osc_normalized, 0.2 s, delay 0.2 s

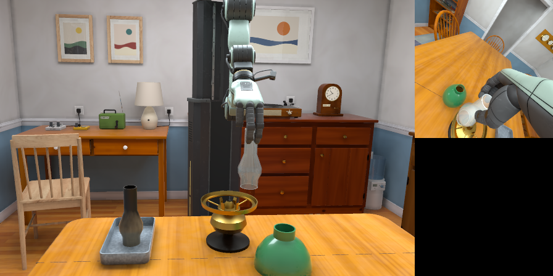R 522 -193 1077, 1 1 -100, 92 -40 0, 30, tips 19 31 149, 31 79 150, 8 80 150, -14 52 67. Camera 1336 -702 1246, -90 41 -18, 41 91 2

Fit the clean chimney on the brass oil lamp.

[-0.033, -0.094, -0.075, 0.003, 0.000, -0.057, 0.75, 0.000, 0.036, -0.013, -0.004, -0.019, -0.008, 0.000, -0.019, -0.008, 0.000, 0.000, 0.000]
